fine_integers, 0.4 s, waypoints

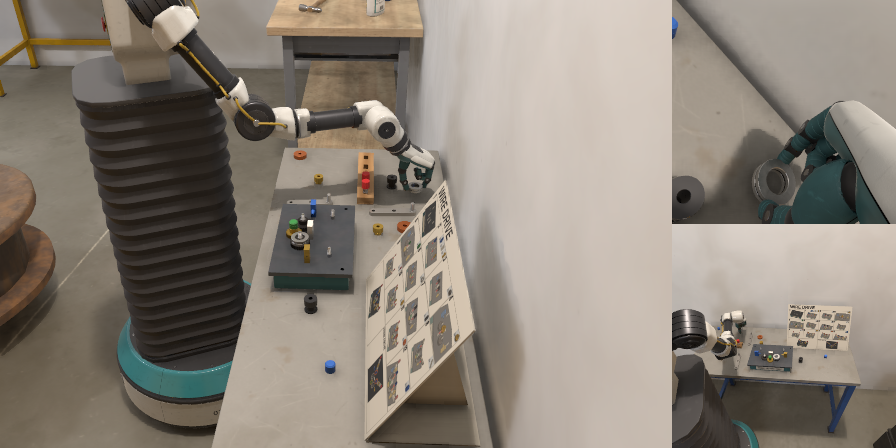R 592 -331 838, 0 0 -100, 99 -11 0, 20, tips 15 22 124, 16 71 126, 6 44 69, -10 40 61, -21 40 55. Base. Camera -87 -1604 1696, 28 78 -57, 94 -34 0
59168,-33134,83791,23354,21007,64,2040,1513,2182,12411,1552,7086,12553,624,4358,6861,-993,4005,6121,-2094,3985,5536,0,0,0

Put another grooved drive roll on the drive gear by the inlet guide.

51976,-29491,89791,20650,23633,39,624,1601,3518,12117,1697,5830,12295,625,4358,6473,-991,4100,5746,-2118,4081,5269,51,27,7
